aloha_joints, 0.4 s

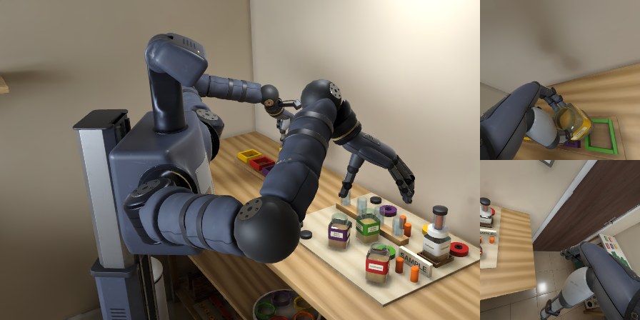R joints 110 45 -75 116 -99 97 -111, 486 -148 390, 0 0 -100, 100 0 0, 96, tips 15 -12 123, 21 106 124, 4 106 125, -13 107 122, -28 104 102. L joints 67 119 -82 103 65 -53 62, 285 712 174, 0 -1 -100, -45 -89 1, 39, tips 15 -17 124, 24 -71 125, 6 -71 125, -10 -43 56, -22 -42 51. Torso joints 666. Base. Camera 360 -1087 857, -13 91 -39, 99 12 -5
[1.162, 2.074, -1.428, 1.795, 1.143, -0.928, 1.078, 0.41, 0.015, -0.017, 0.124, 0.024, -0.071, 0.125, 0.006, -0.071, 0.125, -0.010, -0.043, 0.056, -0.022, -0.042, 0.051, 1.926, 0.781, -1.316, 2.020, -1.735, 1.701, -1.940, 1.00, 0.015, -0.012, 0.123, 0.021, 0.106, 0.124, 0.004, 0.106, 0.125, -0.013, 0.107, 0.122, -0.028, 0.104, 0.102, 0.666, 0.000, 0.000, 0.000]

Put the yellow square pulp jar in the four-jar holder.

[1.137, 2.073, -1.441, 1.546, 1.182, -0.983, 1.166, 0.25, 0.017, -0.044, 0.118, 0.022, -0.057, 0.122, 0.006, -0.058, 0.121, -0.011, -0.043, 0.056, -0.022, -0.042, 0.051, 1.926, 0.783, -1.316, 2.020, -1.735, 1.701, -1.940, 1.00, 0.015, -0.012, 0.123, 0.021, 0.106, 0.124, 0.004, 0.106, 0.125, -0.013, 0.107, 0.122, -0.028, 0.104, 0.102, 0.666, 0.000, 0.000, 0.000]
